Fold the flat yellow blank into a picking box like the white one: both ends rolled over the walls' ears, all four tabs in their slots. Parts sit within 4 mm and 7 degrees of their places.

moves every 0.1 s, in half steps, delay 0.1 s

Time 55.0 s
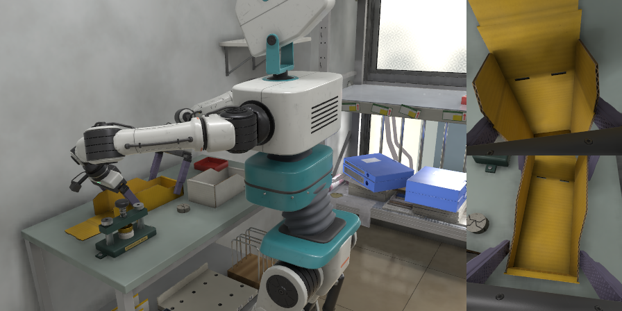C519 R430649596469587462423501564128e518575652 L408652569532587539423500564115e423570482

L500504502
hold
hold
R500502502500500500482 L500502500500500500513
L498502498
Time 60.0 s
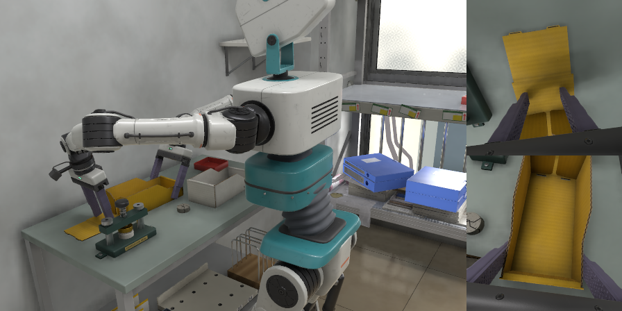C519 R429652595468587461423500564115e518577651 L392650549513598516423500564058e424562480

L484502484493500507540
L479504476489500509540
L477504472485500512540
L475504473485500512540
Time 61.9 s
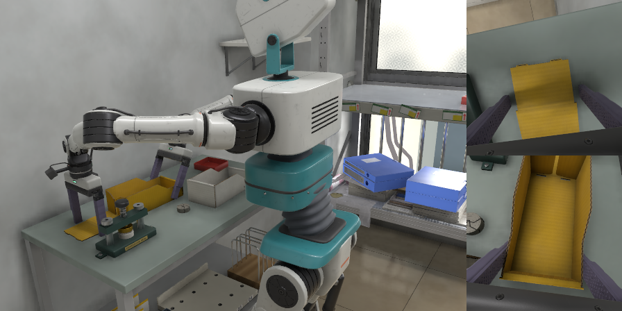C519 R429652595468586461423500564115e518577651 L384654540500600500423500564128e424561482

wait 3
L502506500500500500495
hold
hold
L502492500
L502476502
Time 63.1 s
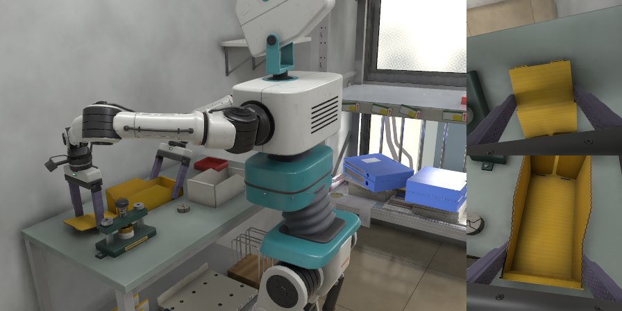C519 R429652595468586461423500564115e518577651 L384648540500600499423500564106e424558481

L514464521
L519462524
L523464530
L528468533
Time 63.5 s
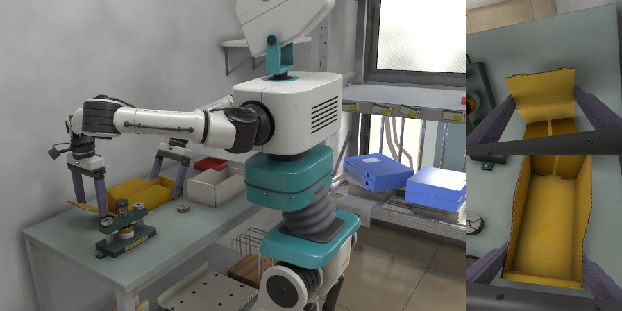C519 R429652595468586461423500564115e518577651 L387640544500600499423500564106e425554482

L530474537
L533480541
L531488539
L528494535
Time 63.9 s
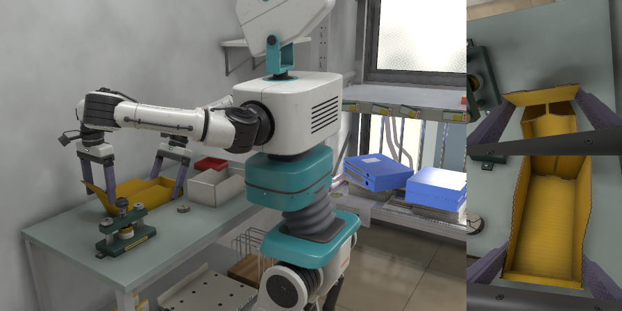C519 R429652595468586461423500564115e518577651 L393633551500600499423500564106e425551485

L517498522
hold
hold
hold
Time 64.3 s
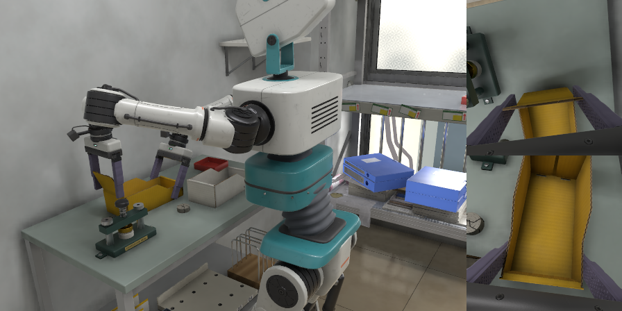C519 R429652595468586461423500564115e518577651 L397632555500600499423500564106e425550487

L495504494500500500522
L488506487
L481510478
L477514472e502500484
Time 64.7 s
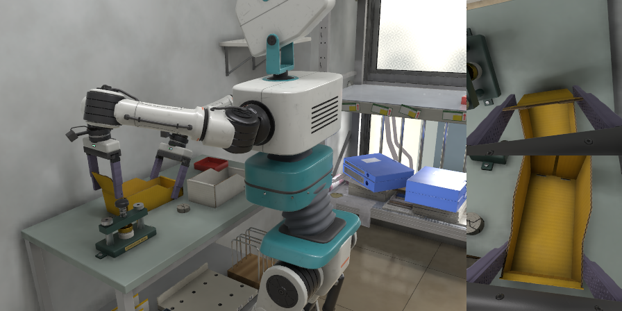C519 R429652595468586461423500564115e518577651 L396632554500600499423500564112e425550487

L472516469e502504482
L472520467502500500500e500512480
L470522465504500498500
L468520463506500495500
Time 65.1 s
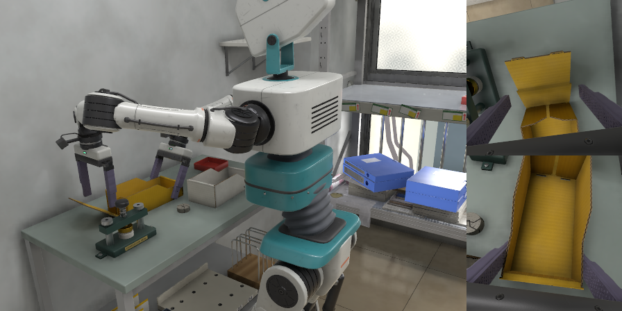C519 R429652595468586461423500564115e518577651 L390636547500600500423500564128e425552483

L463524456505500493500
L456530449507500493500
L453532443509500493500
L453528445509500495500
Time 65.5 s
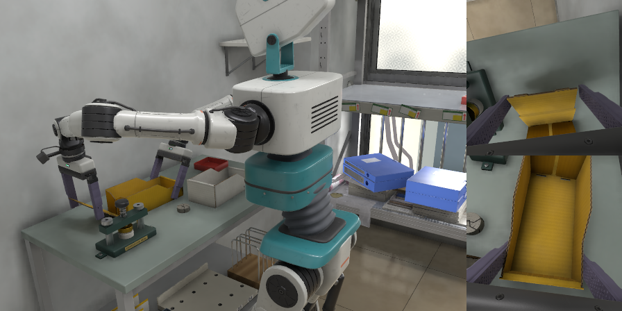C519 R429652595468586461423500564115e518577651 L382641538505600505423500564128e425557477

L463522458506500495500
L473516471504500496500
L486510483
L495504494
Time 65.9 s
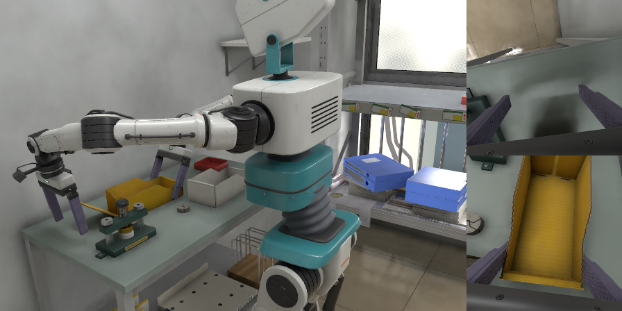C519 R429652595468586461423500564115e518577651 L374646528509599510423500564128e425562476

L498502500500500502500
hold
hold
L500500500500500500460
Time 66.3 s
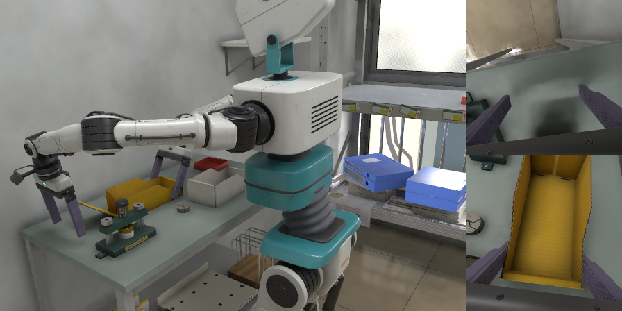C519 R429652595468586461423500564115e518577651 L373647527509599511423500564128e425563475

L500500500500500500460
L500500500500500500460
hold
L498500500500500500460
L498502500500500500460
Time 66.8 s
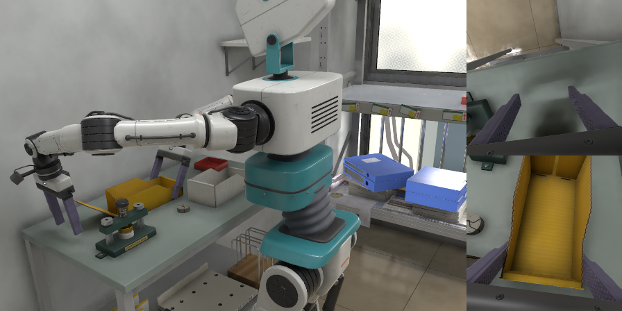C519 R429652595468586461423500564115e518577651 L373646527509599511423500564088e425562475

L500502502500500498460
L500502502500500498460
L500500500500500500460
L500500498500500500460
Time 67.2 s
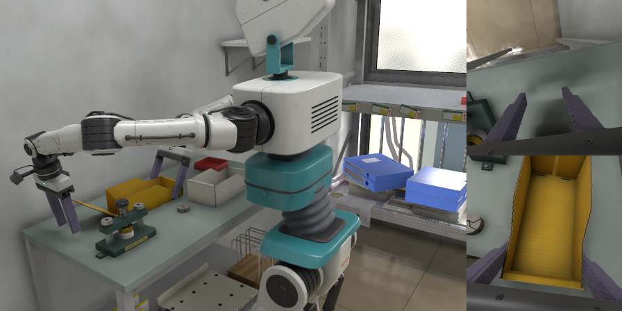C519 R429652595468586461423500564115e518577651 L373647527509599511423500564056e425563475

L498500500500500500466
hold
hold
hold
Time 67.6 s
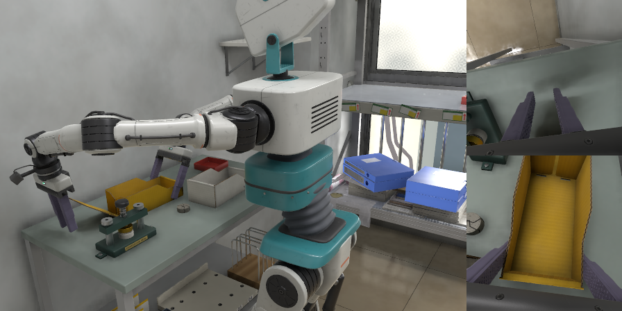C519 R429652595468586461423500564115e518577651 L373646527509599511423500564024e425563475

hold
hold
L502500504
L516498520
L533492539498500502500
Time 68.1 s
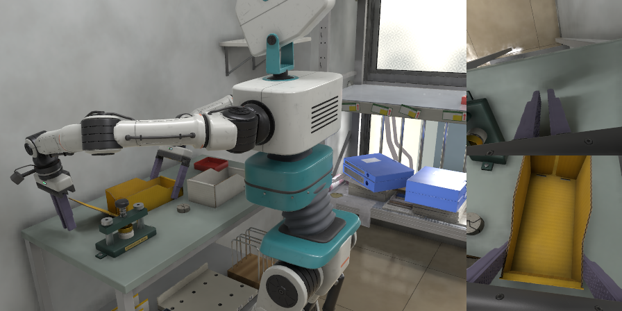C519 R429652595468586461423500564115e518577651 L374646528509599511423500564014e425563475

L537470546496500502500e502474504
L537448546496500502500e503464508
L540444550496500502500
L544450553496500502500
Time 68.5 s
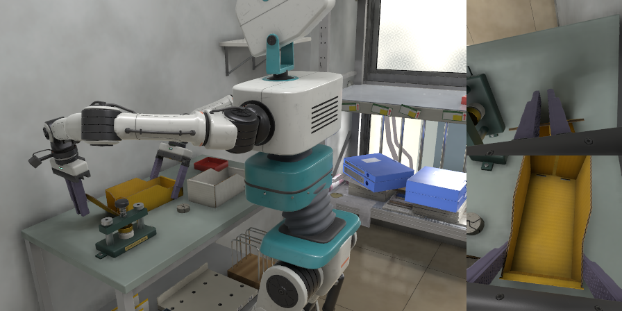C519 R429652595468586461423500564115e518577651 L382638538507599509423500564014e425557476

L547460557496500502500
L549470559494500503500
L549480563493500505500
L547488559493500505500
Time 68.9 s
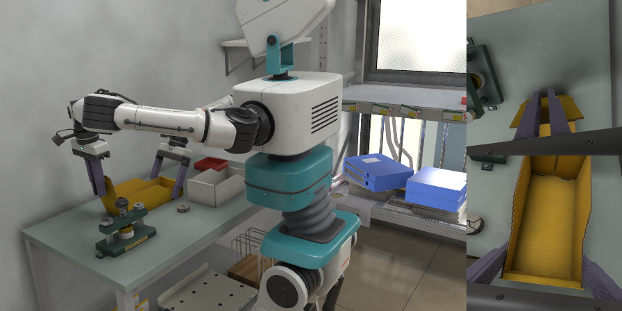C519 R429652595468586461423500564115e518577651 L393630551504600504423500564014e425552481

L537496544494500505500e500480538
L526502531496500504500
L523506528
L523514530
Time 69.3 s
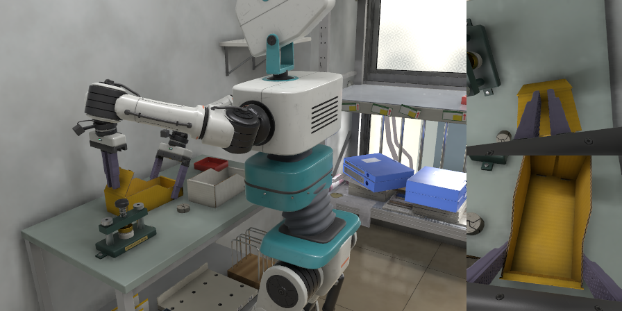C519 R429652595468586461423500564115e518577651 L400629560499600500423499564014e425548490

L519524526
L517530524
L516530520
L514532519
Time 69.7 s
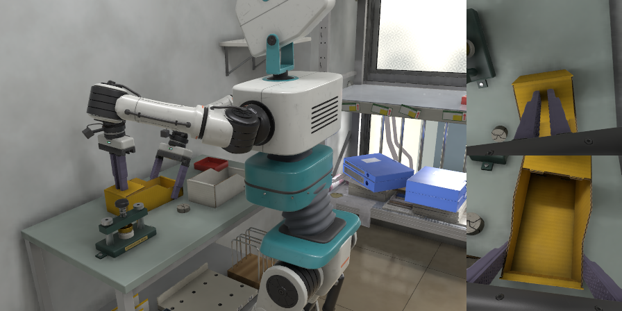C519 R429652595468586461423500564115e518577651 L405633565500600500423500564014e425549494

L514538517
L512546513
L509554509
L505558507498500500500
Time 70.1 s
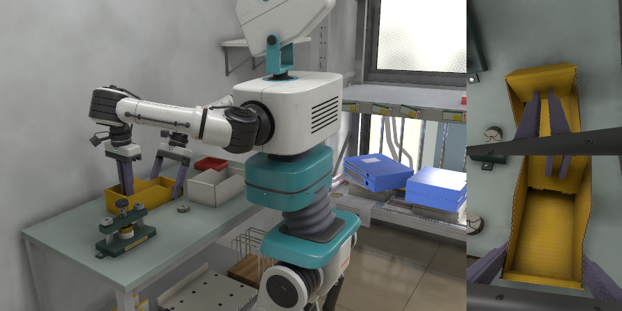C519 R429652595468586461423500564115e518577651 L408641569500600500423500564014e424552498

L503556506
L502548504498500502500
L500532500e499510510
L494518497e500500504
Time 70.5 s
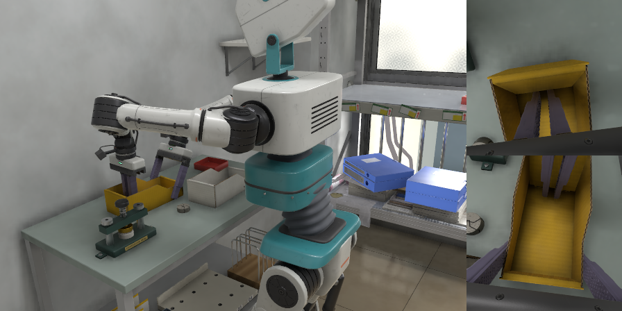C519 R429652595468586461423500564115e518577651 L409653570499600499423500564014e423557502

R504506502 L486508485
R505506506 L475508473
R507508509 L467508461494500505500
R512508515 L465506458491500507500
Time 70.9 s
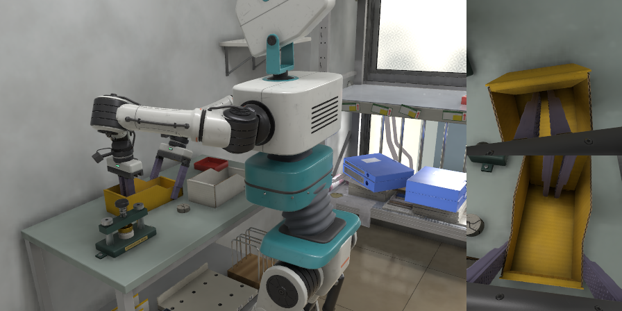C519 R429652594467586461423500564115e518577651 L407653568500600500423500564014e423557501

R512508517 L470504463489500507500
R512506519 L474500469489500509500
R512506517 L481500478
R512508515e502486504 L484502482
